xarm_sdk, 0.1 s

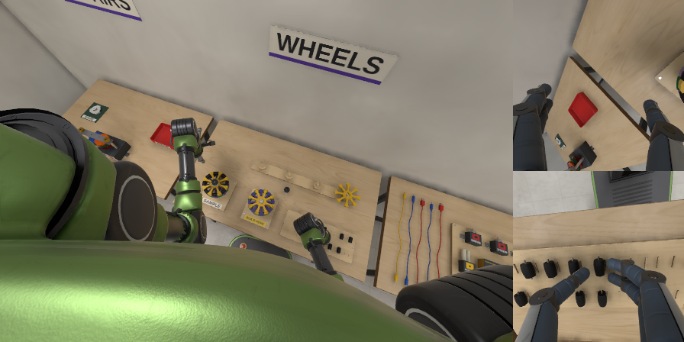R 248 -217 43, -1 -7 -100, 9 99 -7, 24, tips 0 -21 146, 12 20 147, -12 20 147. L 488 404 217, 51 23 -83, -75 -34 -56, 126, tips 0 75 145, 12 -74 147, -12 -74 147. Base. Camera 89 17 1034, 39 11 -91, 27 -96 0
right.set_servo_cartesian([247.5, -216.6, 42.9, -175.8, -0.1, 174.8])
right.set_gripper_position(164)
right.move_thumb(0.0, -21.2, 145.7)
right.move_index(11.5, 20.4, 147.0)
right.move_middle(-11.5, 20.1, 146.9)
left.set_servo_cartesian([488.3, 404.1, 217.3, -145.9, 0.0, -65.7])
left.set_gripper_position(850)
left.move_thumb(0.0, 75.2, 145.4)
left.move_index(11.5, -74.1, 146.5)
left.move_middle(-11.5, -74.1, 146.5)
base.move(0.0, 0.0, 0.0)

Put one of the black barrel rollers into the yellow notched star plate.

right.set_servo_cartesian([247.5, -216.2, 30.0, -175.9, -0.1, 175.1])
right.set_gripper_position(168)
right.move_thumb(0.0, -21.6, 145.6)
right.move_index(11.5, 21.0, 147.0)
right.move_middle(-11.5, 19.9, 146.9)
left.set_servo_cartesian([488.6, 404.2, 217.1, -145.9, 0.0, -65.7])
